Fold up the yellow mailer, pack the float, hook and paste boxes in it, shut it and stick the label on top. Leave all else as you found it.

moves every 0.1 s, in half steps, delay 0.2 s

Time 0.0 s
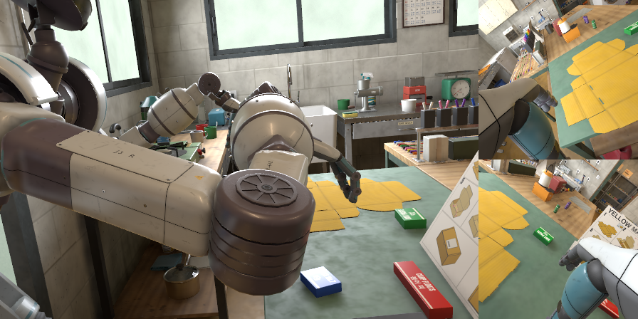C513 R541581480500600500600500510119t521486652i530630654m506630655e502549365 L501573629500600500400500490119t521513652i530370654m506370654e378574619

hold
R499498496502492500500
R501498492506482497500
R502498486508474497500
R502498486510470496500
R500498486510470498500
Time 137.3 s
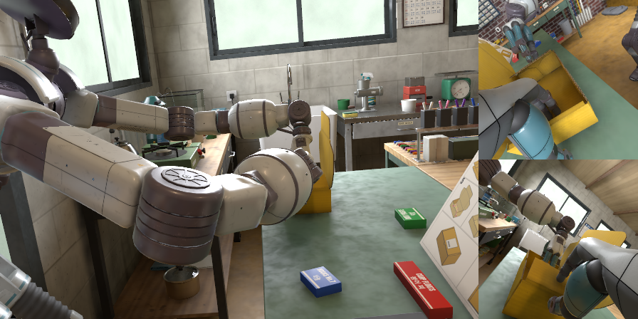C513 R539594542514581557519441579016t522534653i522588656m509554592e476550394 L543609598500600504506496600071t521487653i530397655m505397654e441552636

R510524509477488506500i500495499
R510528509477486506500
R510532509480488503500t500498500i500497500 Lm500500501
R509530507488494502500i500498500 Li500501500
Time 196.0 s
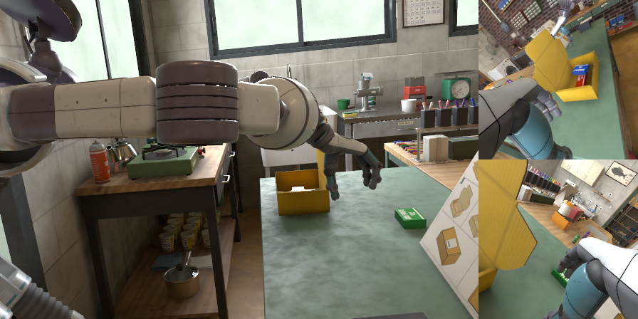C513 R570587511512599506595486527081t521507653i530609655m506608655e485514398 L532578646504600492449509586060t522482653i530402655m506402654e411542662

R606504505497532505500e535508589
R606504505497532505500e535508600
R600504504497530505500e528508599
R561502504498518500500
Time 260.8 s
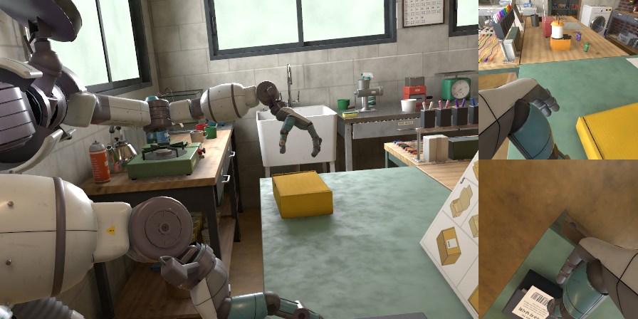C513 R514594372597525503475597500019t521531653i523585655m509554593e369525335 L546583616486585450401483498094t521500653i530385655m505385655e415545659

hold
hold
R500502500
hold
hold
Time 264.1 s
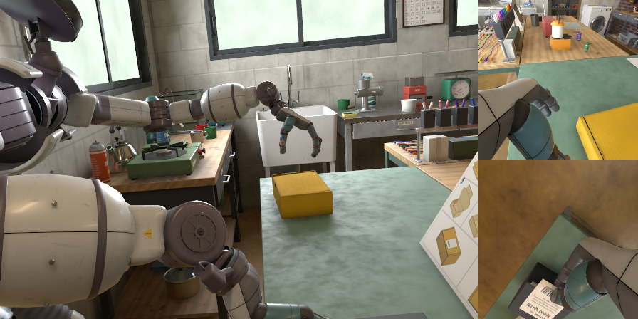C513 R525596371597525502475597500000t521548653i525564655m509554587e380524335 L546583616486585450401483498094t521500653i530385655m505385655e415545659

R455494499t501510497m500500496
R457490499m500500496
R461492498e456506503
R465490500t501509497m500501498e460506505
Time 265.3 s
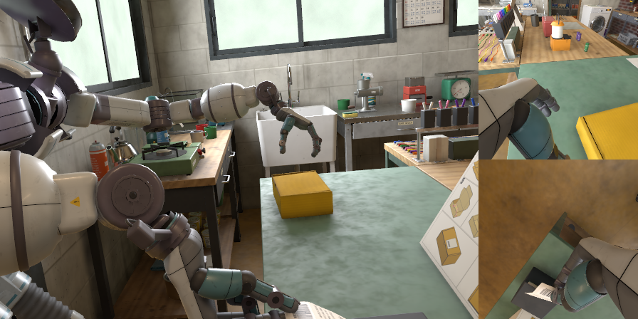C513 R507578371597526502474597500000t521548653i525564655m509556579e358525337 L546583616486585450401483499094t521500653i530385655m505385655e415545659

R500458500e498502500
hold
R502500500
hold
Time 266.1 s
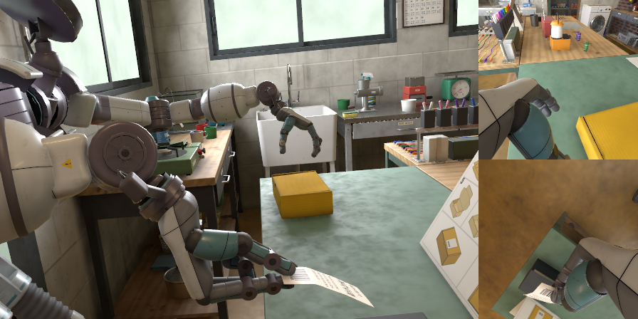C513 R507568372597526502474597500000t521548653i525564655m509556579e358525337 L546583615485586451401483500093t521499653i530386655m505385655e415545659

R524498608507498519500e606488493 L512500476507530491500t500489500i500510500m500511500
R522496606507498519500e611482496 L510496474506530489500t500490500i500511500m500511500
R519496604507498519500e616482503 L506496475506530489500t500490500i500510500m500511500
R517496605507498519500 L506496475507530491500t500491500i500511500m500511500
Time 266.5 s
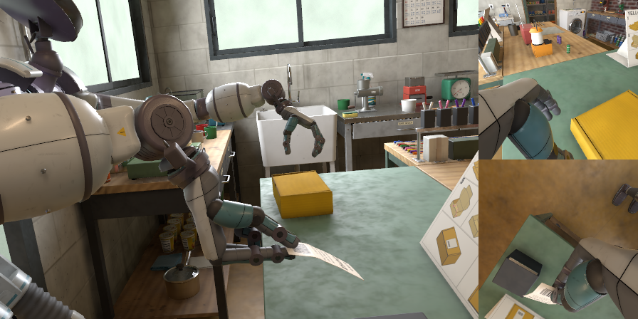C513 R512568396592540505460591504000t521548653i525564655m509556579e382521335 L548582610482589459403490523065t521485653i530399655m505400655e421546655

R519496604507498519500 L508496472507532491500t500491500i500511500m500511500
R521498604507498519500t502509497 L510498474506532489500t500491500i500507500m500506500
R521498604507498519500 L508498472506532489500t500490500i500506500m500505500
R522496606507498519500 L508496474508532489500t500500499
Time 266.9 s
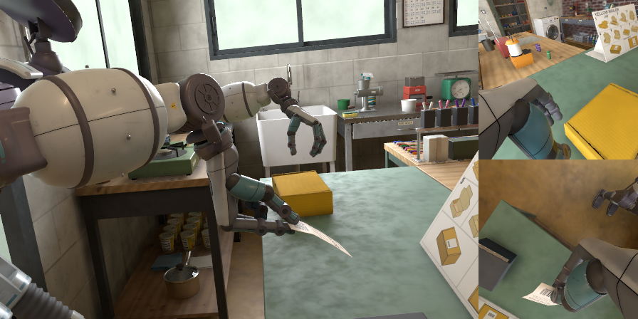C513 R515568416586551508449586508000t521548653i525564655m509556579e401518336 L549581605480592466409495542043t521476654i530412655m505412655e426546652

R519496604507498519500e617474544 L506494475509532490500t500495499i500507499m500505499e531490479
R521496604507498519500 L506496475507532491500t500498500i500501500m500501500e529488479
R521496604507498517500 L506496475506534489500t500497500i500502500m500501500
R517500605504500513500 L508496474508534489500t501492499i500505499m500503499
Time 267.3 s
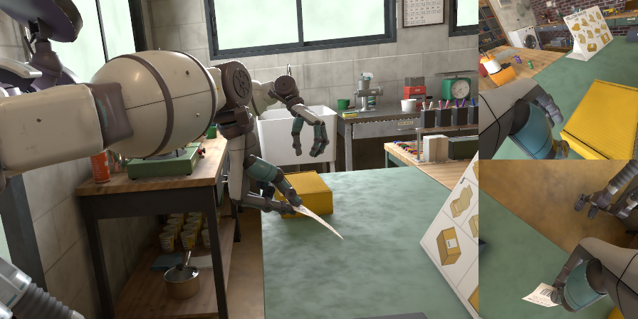C513 R519568439578562511437577512000t521548653i525564655m509556579e426513344 L550581600481595476421499562031t521469653i530418654m505417654e432546648

R515500605504500510500 L508496474508532489500t500499500i500499500m500499500
R513500605501500506500 L506496473507532491500m500499500
R513500605501502504500e589482572 L506496475507532491500
R512500608e583482575 L506496475506532489500
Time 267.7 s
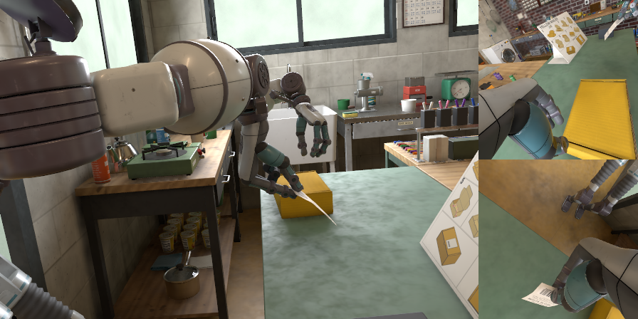C513 R523568464572569513430570514000t521548653i525564655m509556579e453508360 L552580595485598487442502581028t522466653i530418654m505417654e440545641

R512500608500502500500e580482582 L506498475506532489500
R511502606498502500500e577488585 L504498475507530491500
R513500605e571488588 L506494473509530490500
R511502606500502500500e566490591 L506498475509530490500
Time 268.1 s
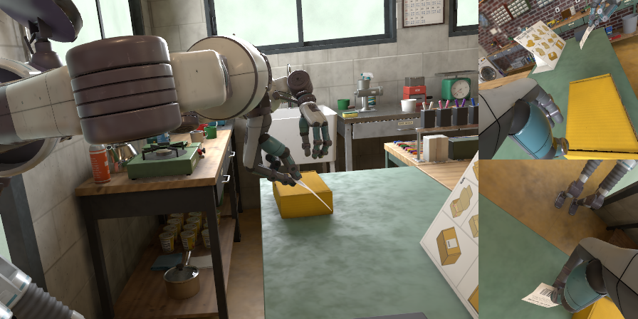C513 R525568484571569511430570515000t521548653i525564655m509556579e467505373 L554580590490599493460502592029t522467653i530417655m505417654e444544637

R512500608500504500500e562492595 L506496475507530491500
R512500608e557492598 L504496477507530491500
R511504606498502500500e551492599 L502502477507526491500
R514498607e545490600 L506494485503516493500
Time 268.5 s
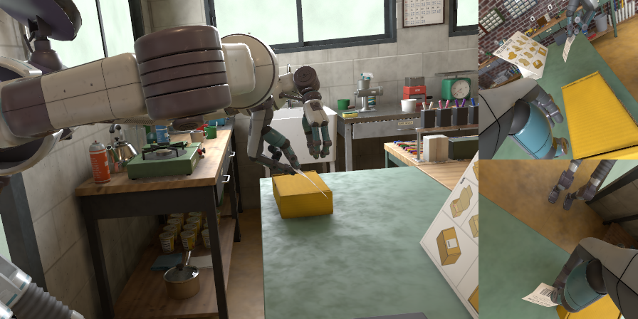C513 R528569510571570508430569516000t521548653i525564655m509556579e485503399 L555579585497600501484498599029t522467653i530417655m505417654e450542631

R510502608500502500500e542498607
R509502606500504500500e535502604 L498504500
R514498607500504498500e529498605 L500496502500500500500
R512498608500502498500e524496606
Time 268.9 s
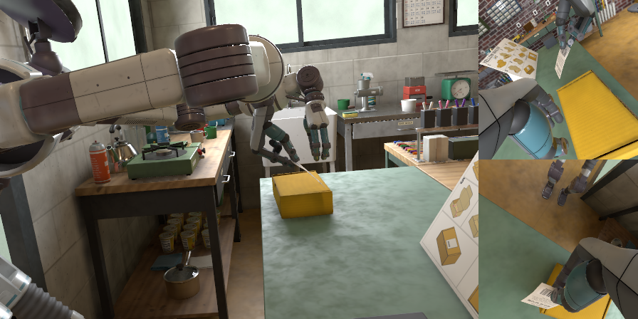C513 R530569530571571506430569516000t521548653i525564655m509556579e492502416 L556579583500600503491497600029t522467653i530417655m505417654e451541629

R509506604498502500500e520504606 L498506498
R514498607e512496610 Le500492500
R510504600498502500500e507500602
R506498564
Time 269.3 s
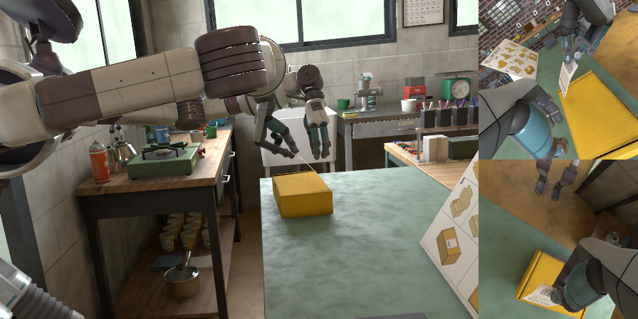C513 R533569555571571503430569517000t521548653i525564655m509556579e498501446 L556579583499600503491497600029t522467653i530417655m505417654e451541630

hold
Rt503509498i501493498
hold
hold
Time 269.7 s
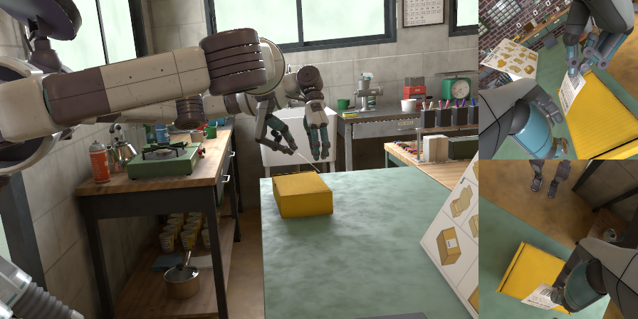C513 R534569564571571502430569517000t521548653i525564655m509556579e498501455 L556579583500600502491498600029t522467653i530417655m505417654e451540629

hold
R501500504
L498500502
hold
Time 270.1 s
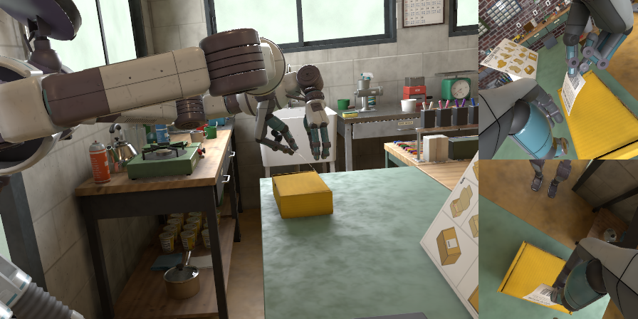C513 R534569564571571503430570517000t521548654i525564655m509556579e498501454 L556578583500600503491497600029t522467653i530417655m505417654e451540629

hold
hold
hold
R500524500
R500548498
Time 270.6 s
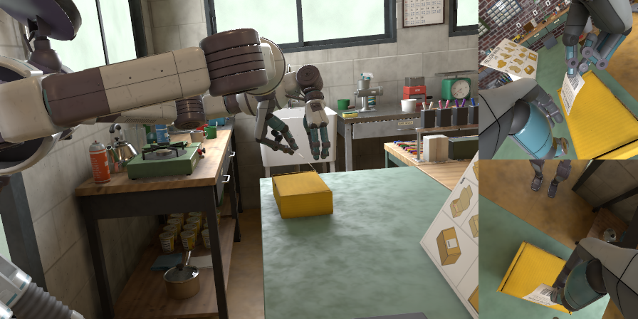C513 R534569564571571503430570517000t521548654i525564655m509556579e498501454 L556578583500600503491497600029t522467653i530417655m505417654e451540630

R499558496500500502500
R499550496501500506500
R496544499500500512500
R490538500501500516500e503526504
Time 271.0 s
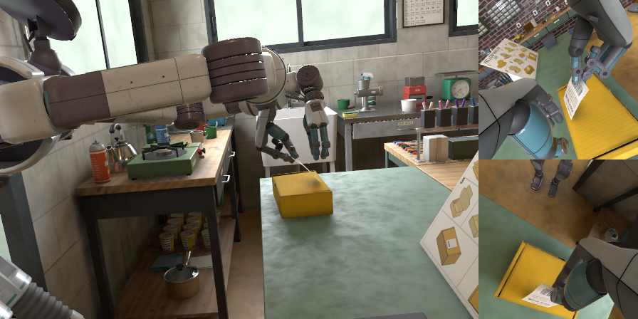C513 R534576563570571503430569517000t521548654i525564655m509556579e499506454 L556579583500600503491497600029t522467653i530417655m505417654e451540630

R488536500499500520500e501522506
R490532500499500520500
R494518501
R496512499501500504500
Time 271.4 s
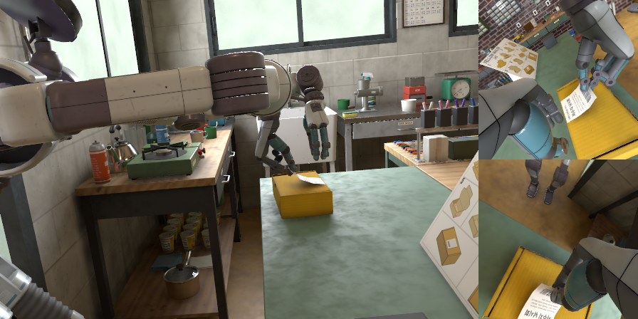C513 R532587563561580502421559517000t521548654i525564655m509556579e499513455 L555579583500600503491497600029t522467653i530417655m505417654e451540630

hold
hold
hold
hold
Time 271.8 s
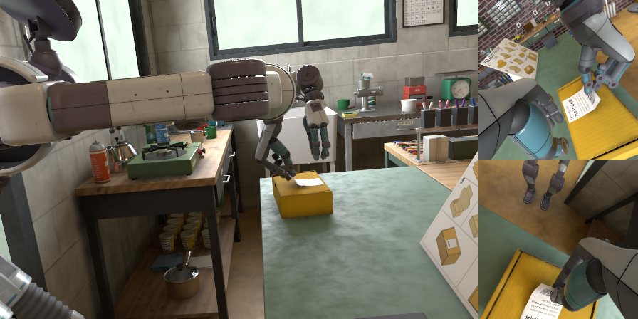C513 R531588563558582503419557517000t521548654i525564655m509556579e499514455 L556578583500600503491497600029t522467653i530417655m505417654e451540630

R502500500
R502500498
hold
hold
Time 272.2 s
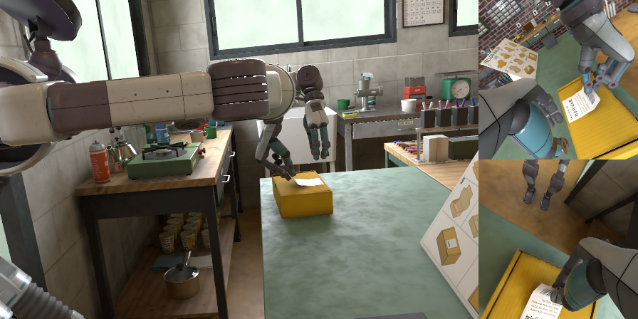C513 R531588563558582503419557517000t521548654i525564655m509556579e499514455 L556578583500600503491497600029t522467653i530417655m505417654e451540630

hold
R498500500 L489506480
R496500499 L477514457
R496500499 L469518446
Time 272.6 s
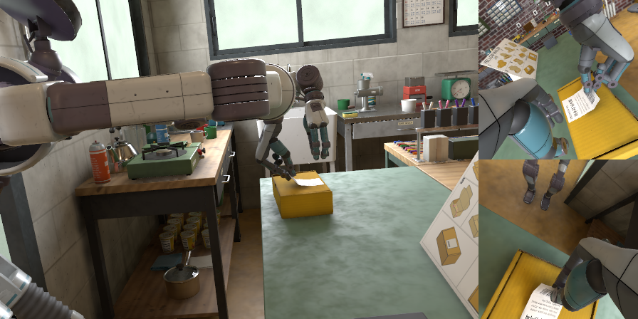C513 R531588563558582503419557517000t521548654i525564655m509556579e499514455 L555579581500600503491497600029t522467653i530417655m505417654e450541630

R496498499 L471516448
R496500501 L471520448
Rt503510497 L473528450
R498504500 L479536457
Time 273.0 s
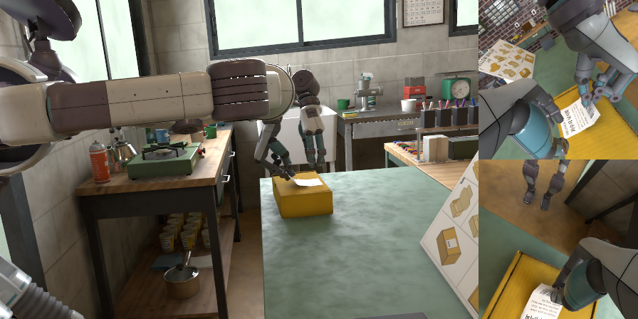C513 R530588563558581503419557517000t521548654i525564655m509556579e499514454 L549582572500600503491497600029t522467653i530417655m505417654e448545631

L482542466
L489542480
L493536493e493514505
L496522501
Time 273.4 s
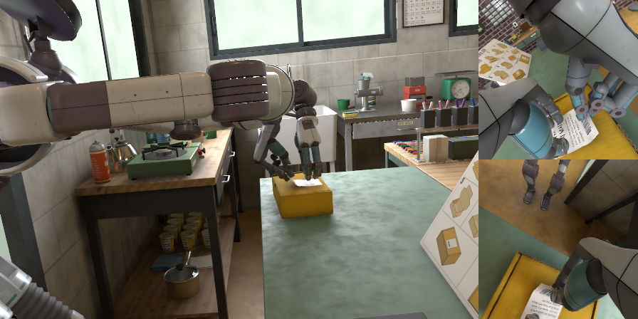C513 R530589563558581503419557517000t521548654i525564655m509556579e499514454 L544591563500600503491497600029t522467653i530417655m505417654e446552631

R500500500
hold
hold
Li500498500
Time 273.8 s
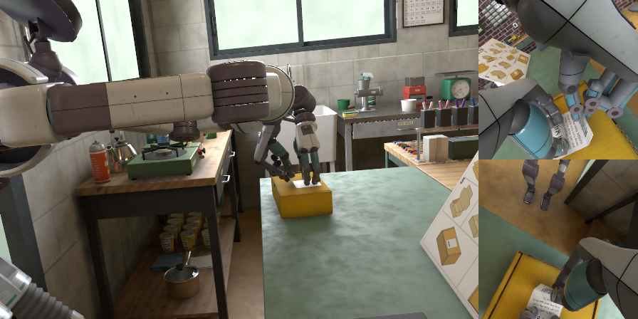C513 R530589562558582503419557517000t522548654i525564655m509556579e499515454 L544593562500600502491498600029t522467653i530418654m505417654e445552632

L501512504i500497500
L501514504i500497501
Lm501499501
hold
L500516502
Li500496501m500499501
hold
Li500496502
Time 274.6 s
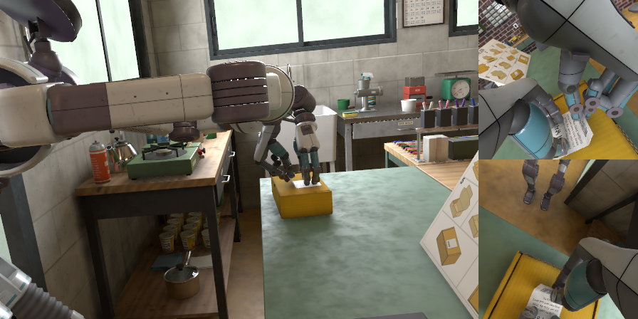C513 R530589562558582503419557517000t522548654i525564655m509556579e499515454 L544593562500600501491499600029t522467653i530418654m506417654e445552632

Li500495502
hold
Lm499498501
Li500494501
R502502500
Li501493501
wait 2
Rt502509497i501495498
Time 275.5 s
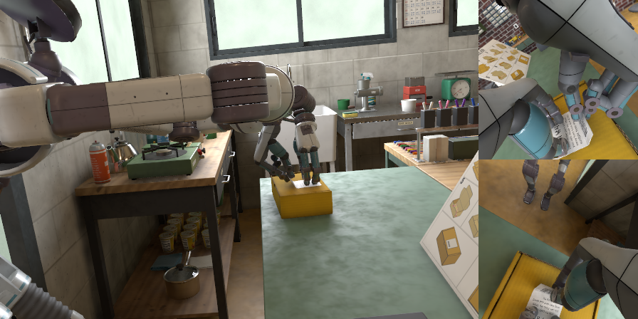C513 R530589562558581503419557517000t522548654i525564655m509556579e499515454 L544593562500600501491499600029t522467653i530418654m506417654e445552632

Rt501504499i500498499
Rt500499500i500501500 Li500493501
hold
Rt500499500i500503501
Li500493502m500498501
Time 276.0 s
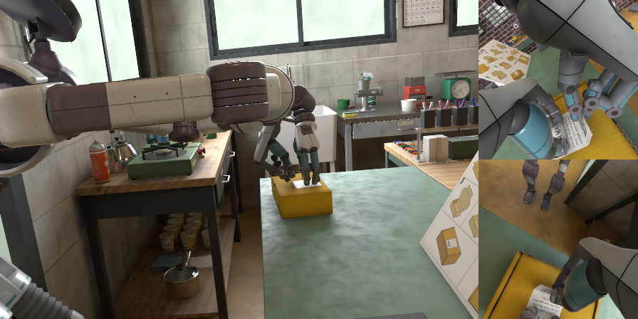C513 R530589562558581503419557517000t521546654i525563655m509556579e499515454 L544593562500600501491499600030t522467653i530417654m505417654e445552632

Rt501499499i499505501
Rt500495499i498509500m500499503 Lm501498501
Rt500492500i498512499m500498508
R500500502i498519499m500498509
